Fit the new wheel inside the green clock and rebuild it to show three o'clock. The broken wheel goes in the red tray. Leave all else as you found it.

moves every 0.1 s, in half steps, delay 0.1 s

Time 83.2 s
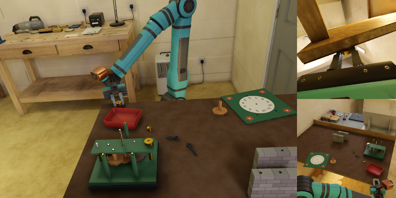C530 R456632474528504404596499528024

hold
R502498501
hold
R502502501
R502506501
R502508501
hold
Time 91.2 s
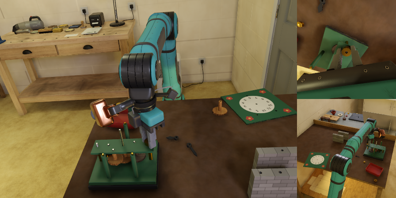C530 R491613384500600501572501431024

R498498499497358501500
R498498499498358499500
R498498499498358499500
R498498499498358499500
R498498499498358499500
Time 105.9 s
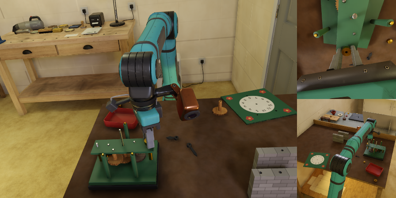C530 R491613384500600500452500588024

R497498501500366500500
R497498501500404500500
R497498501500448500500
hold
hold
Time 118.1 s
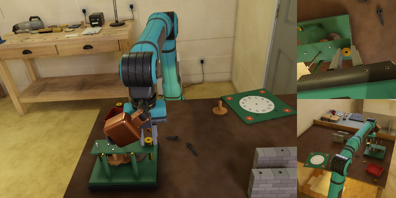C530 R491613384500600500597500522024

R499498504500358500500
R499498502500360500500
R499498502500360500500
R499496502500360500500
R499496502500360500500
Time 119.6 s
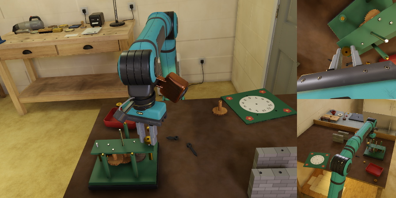C530 R491612384501600500409501542024

hold
R504472499500506500500
R514450496500514500500
R542442489500526500500
R570456479500534500500
R599482468500540500500
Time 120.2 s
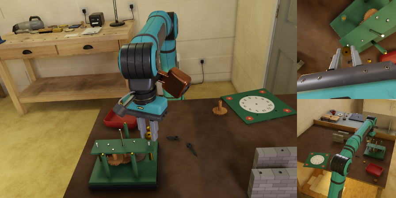C530 R494605383501600500413501550024

R616506463500546500500
R618536462500550500500
R613562464498554499500
R594588470498556499500
R573604478498556499500
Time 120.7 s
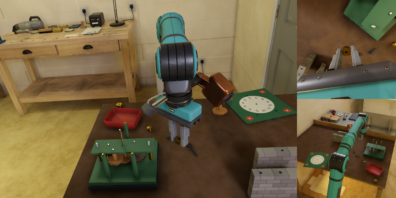C530 R517610375500600500436500577024

R547614486498550499500
R528614492499544497500
R513592498499530497500
R504564501498518499500
R501532503500508500500
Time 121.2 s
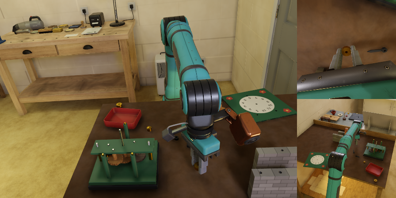C530 R526633372500600500463500593024

R499512502500502500512
R499502502
hold
hold
hold
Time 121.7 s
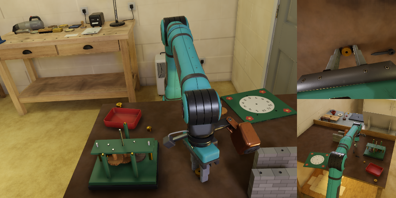C530 R526636372500600500465500594036

hold
R499468502500502500538
R497438503500504500500
R492400504500510500500
R484380505500514500500
R472370508500518500500
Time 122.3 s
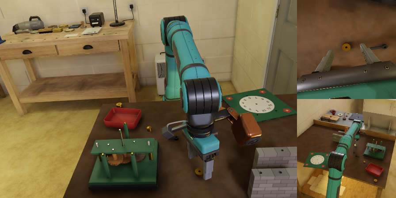C530 R525623372500600500469500595074

R456370511500520500500
R437378517500522500500
R421390522500522500500
R403408526500522500500
R389426528500522500500
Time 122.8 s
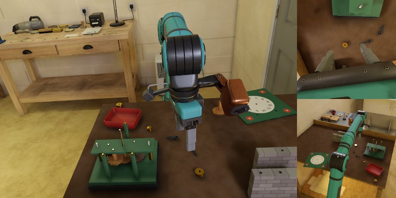C530 R512599375500600500483500599074

R378446531500520500500
R371462533499520502500
R368476534499518502500
R368488534499518502500
R377504533500516500500
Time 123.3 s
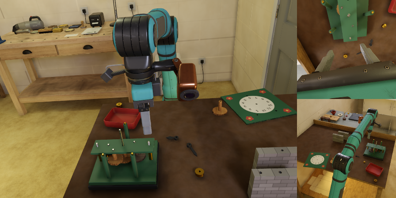C530 R487591381500600500497500600074

R393524530500516500500
R425556521500512500500
R458584513499510502500
R484594505
R497586503
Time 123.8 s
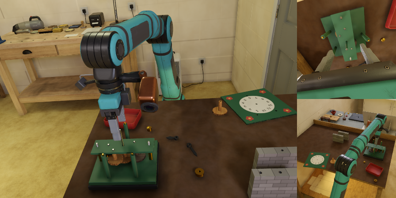C530 R471605385500600499506500600074

R499556502
R501528503
hold
hold
hold
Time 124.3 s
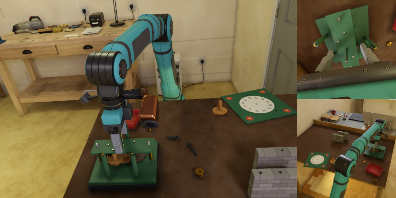C530 R471611385500600499506501600074

hold
hold
hold
R502496501
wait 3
R501508503
R501518503
R501524503
R501522503
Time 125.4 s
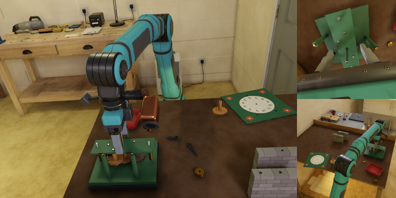C530 R471613385500600499506501600074

R501514503
hold
hold
R501498503500500500460
R501498503500500500460
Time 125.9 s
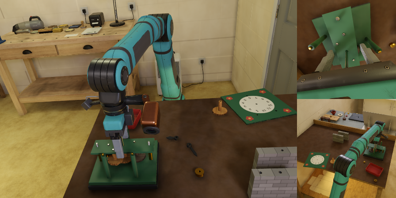C530 R471615385500600499506501600074

R502498501500500500460
R502498501500500500490
R502498501500500500490
R501496503500500500490
hold
hold
hold
R499498502
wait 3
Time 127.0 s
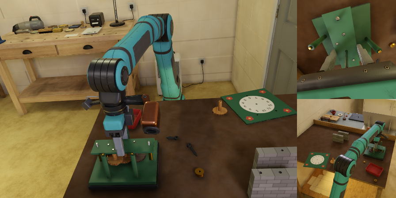C530 R471615385500600500506500600057

R501468503
R502440501
R501410503
R501400503
R501394503500502500500
R506396508500504500500
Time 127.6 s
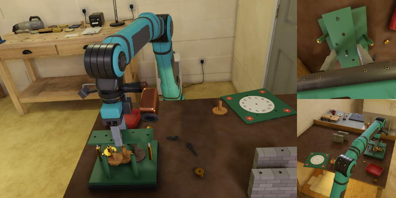C530 R471602385500600499506501600057

R520416528500508500500
R537440553500510500500
R557464580500512500500
R572482600500514500500
R581492611500514500500
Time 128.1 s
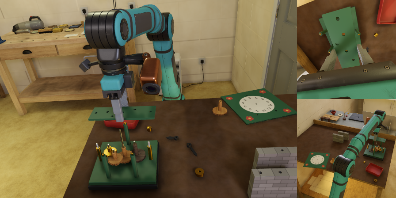C530 R478588394500600499513501599057

R583496616500514500500
R585498617500514500500
R583500618501516498500
R583510616501516498500
R580524613501518498500
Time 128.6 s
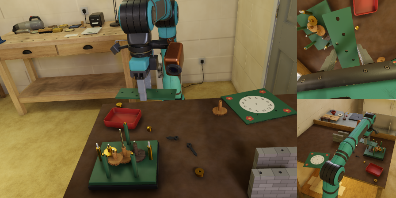C530 R495588417500600499523501597057

R573550603500518500500
R562576591500520500500
R547602568500520500500
R533620547501518498500
R516632527501514498500
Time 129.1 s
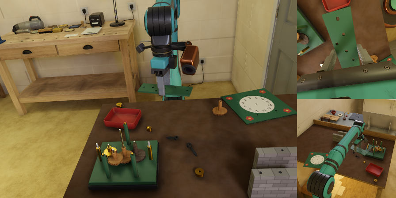C530 R508602436499600500536501593057

R508636513
R503632505500504500500
R501622503
R501594503
R499564504
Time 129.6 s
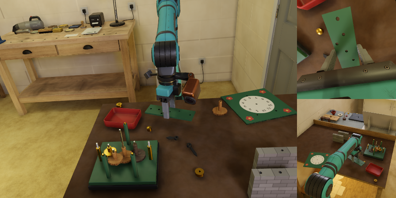C530 R510631438500600500541500591057

R499532502
R499514502500500500517
hold
hold
hold
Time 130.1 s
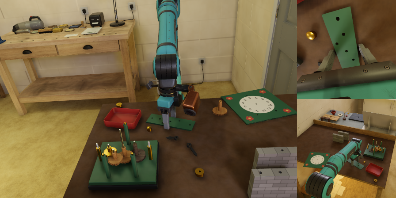C530 R510636438500600500541500591074

hold
hold
R499464502498502499460
R496430499498502499460
R490392492500504500462
R479376480500506500500
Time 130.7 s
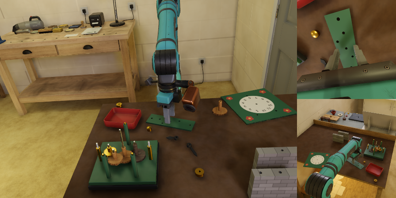C530 R509627438500600500542500591023

R463374460500508500500
R445382444500508500500
R427404427500508500500
R413428414500508500500
R404454402500508500500
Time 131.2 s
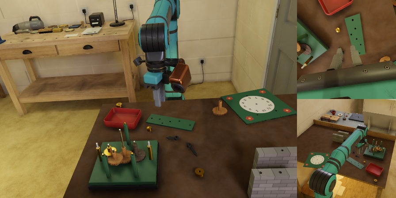C530 R498605426500600500547500588023

R400474397499508502500
R396490394499508502500
R396496395
R396500395500506500500
R398502396500506500500
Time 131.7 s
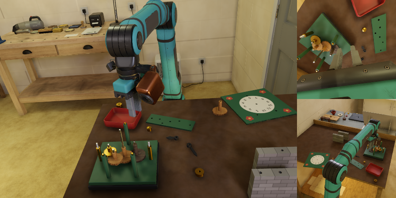C530 R477602404500600500551500586023

R404516402499508502500
R413532412499506502500
R439552437499506502500
R462562462
R484548484
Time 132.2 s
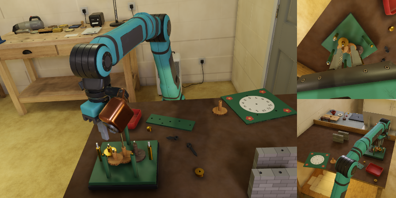C530 R461609387500600500555500584023

hold
hold
hold
hold
R501512503500502500500
R501524503
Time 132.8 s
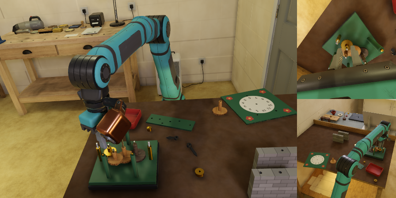C530 R460613387500600500555500583023

R501530503
R501526503
R501516503
hold
hold
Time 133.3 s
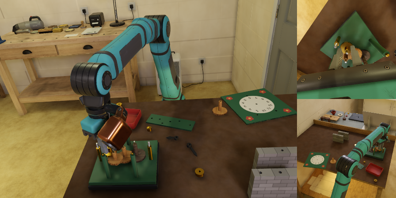C530 R460618387500600500556500583023

R502498501500500500476
hold
hold
hold
hold
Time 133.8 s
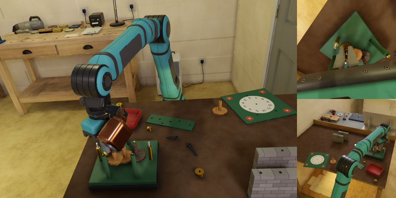C530 R460618387500600500556500583011

hold
R501468503
R501436503
R501406503
R501394503
R499392508
R496398520500502500500
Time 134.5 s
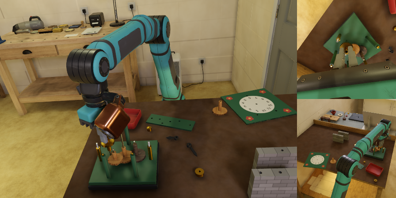C530 R460602387500600500556500583011

R487422552500504500500
R478452585500506500500
R468484616500508500500
R463508631500510500500
R464534632500510500500
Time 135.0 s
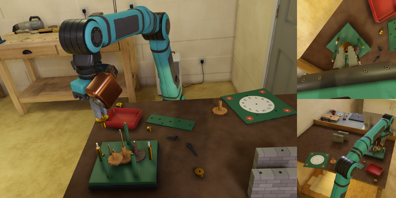C530 R456593401500600500559500581011

R466558626499510502500
R473586607501510503500
R478608585502510501500
R485620558502510501500
R492620537500508500500
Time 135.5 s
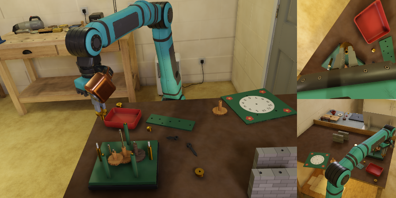C530 R450609423500600500565500576011

R497596520500506500500
R501570511
R501536504500502500500
R501516503500502500513
hold
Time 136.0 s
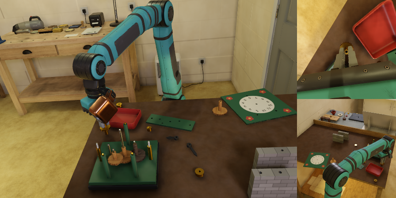C530 R449626427500600500567500574011

hold
hold
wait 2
R502470501499496502500
R503440497499492502500
R508408482498482499500
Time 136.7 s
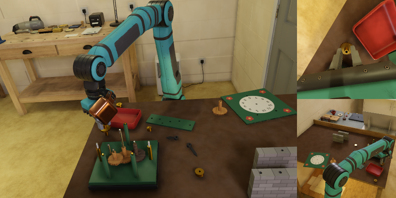C530 R449624427500600500567500574024

R515396461498474499500
R525410430500468500500
R536432406500468500500
R544460388500470500500
R545482378500472500500
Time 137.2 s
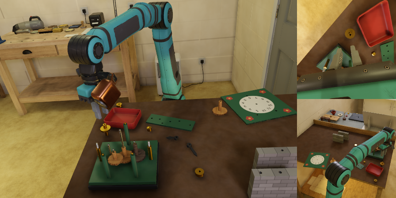C530 R453607415500600500552500585024

R546494374500472500500
R546500374500472500500
R544506382500472500500
R541514396500474500500
R530532424498478499500
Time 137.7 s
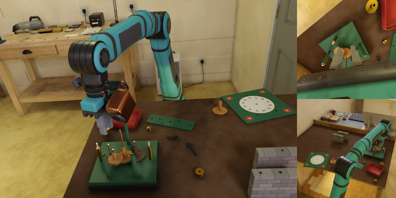C530 R462606389500600500534500594024

R520542454498482499500
R509536480498488499500
hold
hold
hold
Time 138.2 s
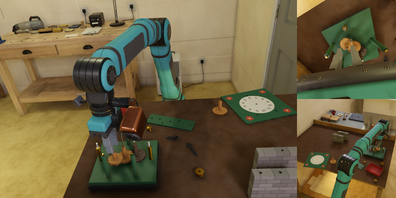C530 R465613381500600500524500597024

hold
R501510503
R501524503
R501530503
R501528503
hold
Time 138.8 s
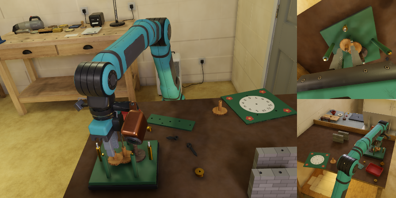C530 R465617381500600500524500597024

hold
hold
R501498503500500500476
hold
hold
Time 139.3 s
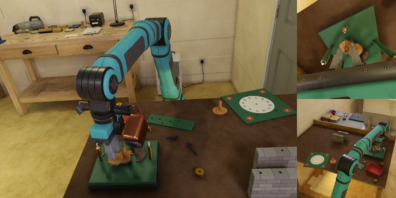C530 R465618381500600500524500597011

hold
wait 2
R502470501
R502442501
R502412501
R501400503
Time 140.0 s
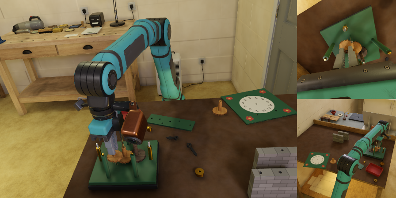C530 R465611381500600500524500597010

R499396502
R501394503
R509388505500496500500
R521386507500492500500
R550396515500490500500
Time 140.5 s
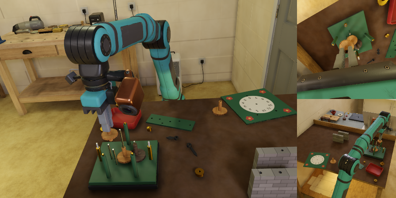C530 R466589381500600500522500598010

R580416525502488501500
R609446532502488501500
R626470538500488500500
R633490538500488500500
R636496541500488500500
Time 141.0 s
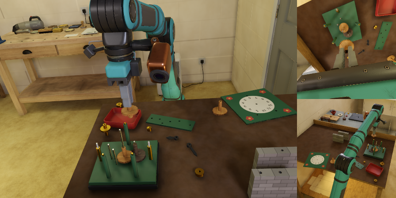C530 R486579387499600500514500599010

R634504541500488500500
R634512541501488498500
R630524539499488497500
R626538538499488497500
R619554536499486497500
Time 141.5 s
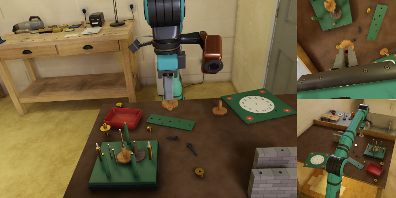C530 R514582395499600500505500600010

R611570533501486498500
R596590528500484500500
R580604525500484500500
R561616520500486500500
R545622517499486497500
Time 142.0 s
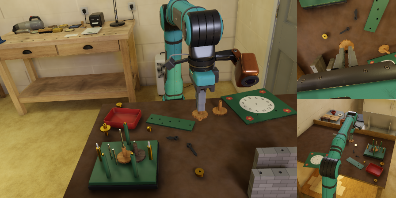C530 R533601400499600500494500600010

R530624512499488497500
R518618508501488498500
R509594505
R503566503
R501534504498498499500
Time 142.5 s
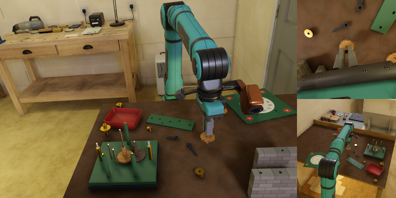C530 R538624401500600501487499599010

R499514504498500499513
hold
R499498502500500500500
hold
R499496502
